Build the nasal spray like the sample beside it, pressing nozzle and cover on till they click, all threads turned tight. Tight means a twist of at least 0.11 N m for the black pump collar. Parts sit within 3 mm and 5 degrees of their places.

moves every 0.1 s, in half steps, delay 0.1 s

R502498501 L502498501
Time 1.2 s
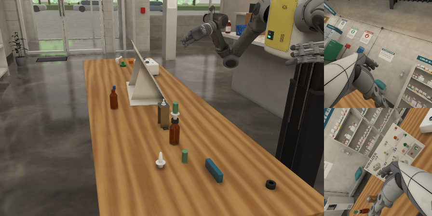C523 R544547599472517405416544532104t509490633i525612635m507613635r489613631e616591685 L597540442406523523531540586104t509510633i525388635m507387635r489387631e709593487

B505501500
B517503500
B529505500
B532505500
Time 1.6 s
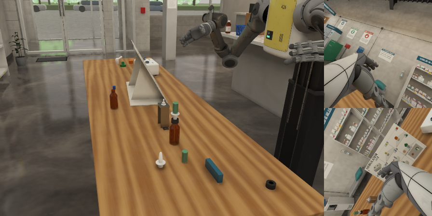C523 R541546598472516405416543532104t509490633i525612635m507613635r489613631e613591685 L594539441405523523531540586104t509510633i525388635m507387635r489387631e706593486

L489504496 B522503500
hold
hold
R520492506
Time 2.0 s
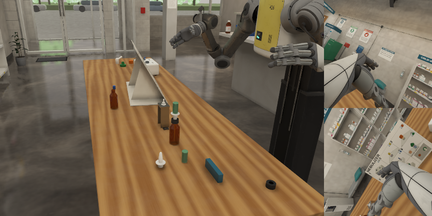C523 R529548595473517405416544532104t509490633i525612635m507613635r489613631e603591682 L582540438406524523531540586104t509510633i525388635m507387635r489387631e697593484

hold
hold
hold
hold
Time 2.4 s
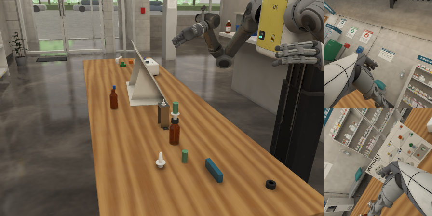C523 R532547596472517405416544532104t509490633i525612635m507613635r489613631e604591682 L585540439406523523531540586104t509510633i525388635m507387635r489387631e697593484

hold
hold
hold
hold
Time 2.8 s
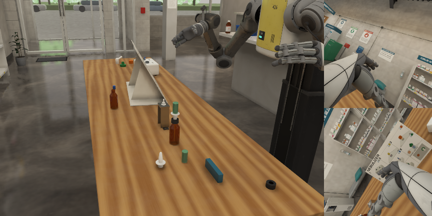C523 R532547596472517405416544532104t509490633i525612635m507613635r489613631e604591682 L585539439405523523531540586104t509510633i525388635m507387635r489387631e697593484

Li498500500m499513501r500507501
Li495500500m498546486r499535497
Li493500500m499558464r500565471
Li494500500m501548451r500559448
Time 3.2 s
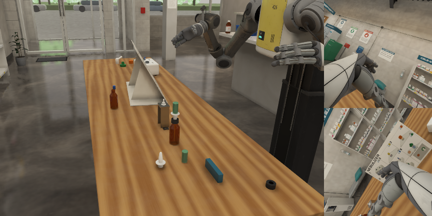C523 R532547596472517405416544532104t509490633i525612635m507613635r489613631e604591682 L585540439406523523531540586091t509510633i522388635m505418630r488409631e697593484

Li496500500m502522462r503532445
Lm501507482r501507467
Lm501502492r500499489
Lm500500495r500500497
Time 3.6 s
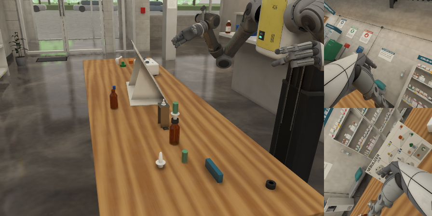C523 R532547596472517405416544532104t509490633i525612635m507613635r489613631e604591682 L585540439406523523531540586073t509510633i517389635m507453585r489456573e697593484

Lm500500496
L499494504503502503500
L494486508510508508500
L487478513517514512500
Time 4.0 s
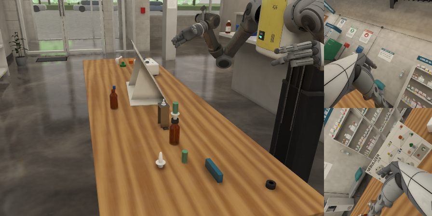C523 R532547596472517405416544532104t509490633i525612635m507613635r489613631e604591682 L585539439405522524531540586073t509510633i516390635m507453580r489456572e697593484

L479468517525518519500
L476458522532524523500e467510473
L475448524539532526500e463508466
L475438524546538530500e450510462
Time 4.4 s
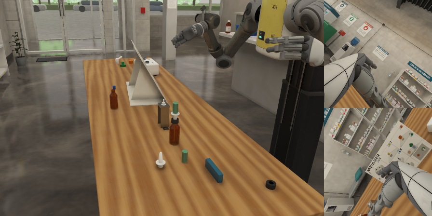C523 R532547596472517405416544532104t509490633i525612635m507613635r489613631e604591682 L580532443408504539539528588073t509510633i516390635m507453580r489456572e691595479

L474430522553544533500e439512461
L475422518561550533500e430512457
L475416508569558533500e419510453
L468414495578564533500e407506452
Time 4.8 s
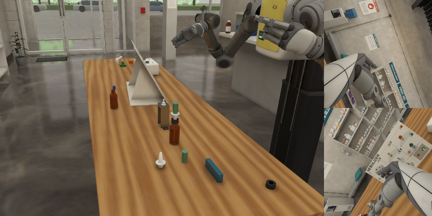C523 R532547596472517405416544532104t509490633i525612635m507613635r489613631e604591682 L575513449434458562567502574073t509510633i516390635m507453580r489456572e679597470

L451414476591570530500e391502454
L419426453608576524500e375498457
L374456437623578514500e365494466
L326496440629572498500e362492479
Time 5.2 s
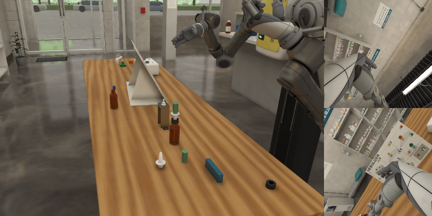C523 R532547596472517405416544532104t509490633i525612635m507613635r489613631e604591682 L561494440477409534597483519073t509510633i516390635m507453580r489456572e655597459

L286536464629564482500e364484489
L262568502624560469500e369474494
L252590548618558458500e373460491
L253604595607556446500e371444485
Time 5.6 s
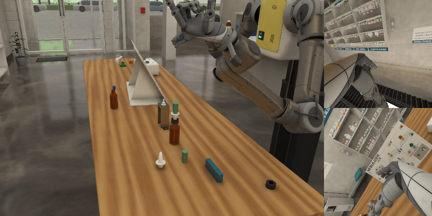C523 R532547596472517405416544532104t509490633i525612635m507613635r489613631e604591682 L512504433462417459586484452073t509510633i516390635m507453580r489456572e624594458

L273600627595552441500e373424476
L303590641580550438500
L344576633563544438500
L383564614551536439500
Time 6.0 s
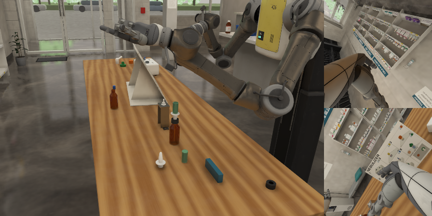C523 R532547596472517405416544532104t509490633i525612635m507613635r489613631e604591682 L463527459420477445557498418073t509510633i516390635m507453580r489456572e595581457

L414554590544528440500e423376461
L439548566538520442500e436374462
L460542540534512443500e446378470
L476534520530504446500e452382478
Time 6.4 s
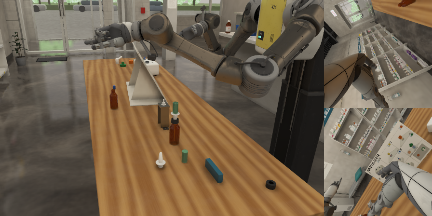C523 R532547596472517405416544532104t509490633i525612635m507613635r489613631e604591682 L445542478413529460543505410073t509510633i516390635m507453580r489456572e578557451

L488524503529498448500e463384482
L500514490527492450500e471390488
L510504479524488455500e478400493
L516496474524486462500e483412496
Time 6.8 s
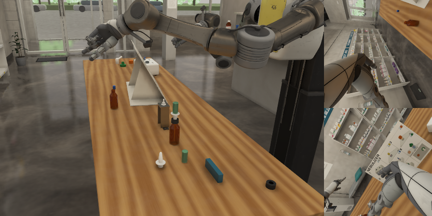C523 R532547596472517405416544532104t509490633i525612635m507613635r489613631e604591682 L443548478429562466548506412073t509510633i516390635m507453580r489456572e570534447

L520490471523484466500e489424498
L522484470522484470500e492430500
L522482472519484475500e494438499
L521478475516486480500e497448503
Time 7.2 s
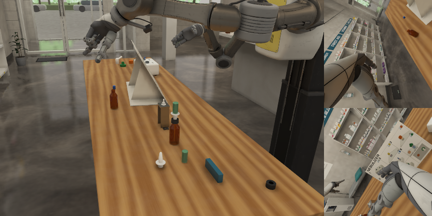C523 R532547596472517405416544532104t509490633i525612635m507613635r489613631e604591682 L447547471454585472561507421073t509510633i516390635m507453580r489456572e569516445

L518480479513488485500e499460502
Re500498498 L515482484511490487500e495468505
L514488489508492490500e496478507
L508492492
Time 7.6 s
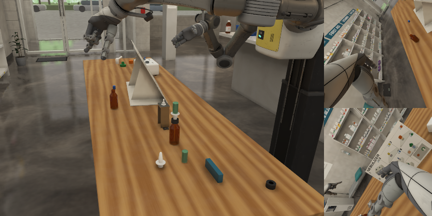C523 R532547596472517405416544532104t509490633i525612635m507613635r489613631e605590682 L451544467467592477568507427073t509510633i516390635m507453580r489456572e570506444

L503492497501498498500
L502496501
hold
hold
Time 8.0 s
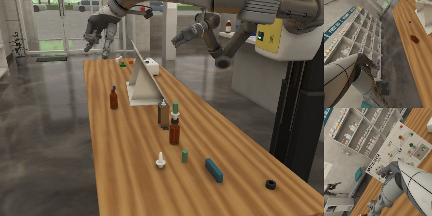C523 R532547596472517405416544532104t509490633i525612635m507613635r489613631e603591682 L452543466469592478570506428073t509510633i516390635m507453580r489456572e570505444

hold
hold
L504498501
hold
L504496501
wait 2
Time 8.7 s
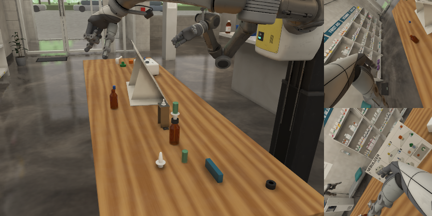C523 R532547596472517405416544532104t509490633i525612635m507613635r489613631e603591682 L452543467469592478570506428073t509510633i516390635m507453580r489456572e570505444

hold
L502512526500504500500t501495501i500503501
L501526555500508502500t501492501i500506501
L497538577500510500500t502489500i500509500
L497542585500510500500t502490500i500510500
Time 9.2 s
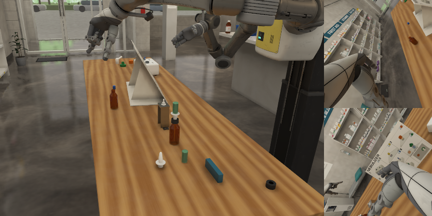C523 R532547596472517405416544532104t509490633i525612635m507613635r489613631e603591682 L452546472468592479567507426067t509506634i516393636m507453580r489456572e569507445

L497546591500510500500t502490500i500509499e476524528
L499546591500512502500t502490500i500510500e472520531
L498546589500512502500t502489500i500510500e473526535
L498546589500512500500t502489500i500511500
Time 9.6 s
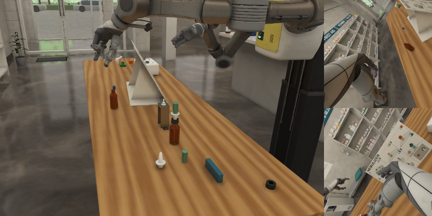C523 R532547596472517405416544532104t509490633i525612635m507613635r489613631e604591682 L450556492466592481561506421048t511493634i517405635m507453580r489456572e564511451

L499546591500512500500t502490500i500511500
L496546589500512502500t502491500i500511500
L498546589500512502500t501492500i499505500
L498546589500512500500t500499500i500501500
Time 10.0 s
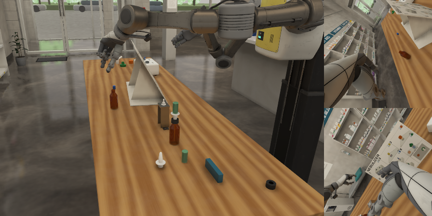C523 R532547596472517405416544532104t509490633i525612635m507613635r489613631e604591682 L449567512465592484554506416028t513481634i517419636m507453580r489456572e558518459

L498548587500510500500t500489498i501516497m500500499r500500498
L498548589500510502500t500502500i500502500m500500501r500500499e471526562
L498548587500512502500t500499500i500501500m500500501
L497548585500512502500i499494501m500500501r500500501
